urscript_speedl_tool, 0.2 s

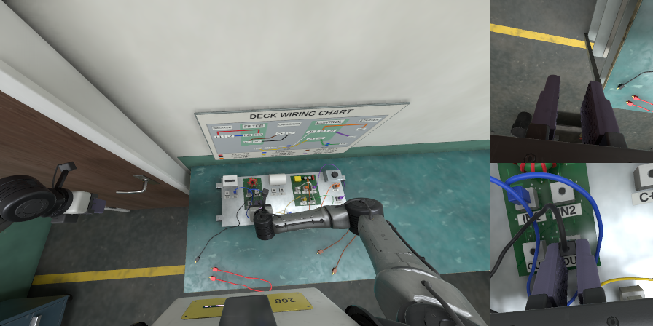R 66 790 93, -3 85 53, 100 0 6, 13. L -458 514 55, 0 100 0, 100 0 7, 24. Base. Head -4 69. Camera 851, 0 93 36, 100 0 0

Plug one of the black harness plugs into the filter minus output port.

speedl(in_tool([-0.013, -0.003, 0.016, 0.00, 0.00, 0.00]), a=5) # right
rq_move(255) # right
speedl(in_tool([0.000, 0.000, 0.000, 0.00, 0.00, 0.00]), a=5) # left
rq_move(190) # left
set_base([0.000, 0.000, 0.00])
set_head([0.00, 0.00])
